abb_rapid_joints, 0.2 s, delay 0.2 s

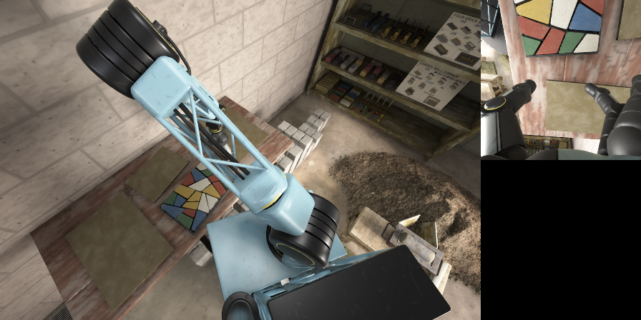R joints -43 48 -38 123 -119 -32 107, 578 104 174, -1 0 -100, 86 51 -1, 94, tips 0 -60 176, 30 124 157, 0 57 178, -30 124 158. Torso joints 748. Base. Camera 5 182 1024, 49 -16 -85, -32 -95 0
MoveAbsJ [-42.8,48.3,-37.7,122.7,-119.1,-31.6,107.4], vmax, fine, tool0;
g_MoveTo 94.0;
Set_thumb [0.0,-60.0,176.1];
Set_index [30.3,124.3,156.8];
Set_middle [0.0,57.3,178.0];
Set_ring [-30.3,123.7,157.9];
Set_torso [748.2];
Set_base [0.0,0.0,0.0];

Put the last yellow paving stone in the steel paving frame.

MoveAbsJ [-40.2,50.7,-39.8,117.4,-121.1,-35.3,107.6], vmax, fine, tool0;
g_MoveTo 94.6;
Set_thumb [0.0,-60.2,176.1];
Set_index [30.3,124.0,157.1];
Set_middle [0.0,56.9,178.2];
Set_ring [-30.3,125.2,157.2];
